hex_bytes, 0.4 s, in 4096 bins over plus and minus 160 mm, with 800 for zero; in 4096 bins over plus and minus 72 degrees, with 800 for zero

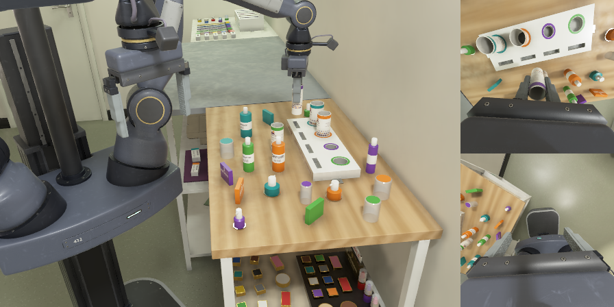R -140 254 604, 0 100 0, -77 0 -64, 110. L 169 395 1049, -1 100 0, -23 0 -97, 29. Base. Camera 564, -3 48 88, 100 5 0

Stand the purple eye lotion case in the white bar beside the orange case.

8057FE801800800800000C37964ACB7F98024AFC80800800800
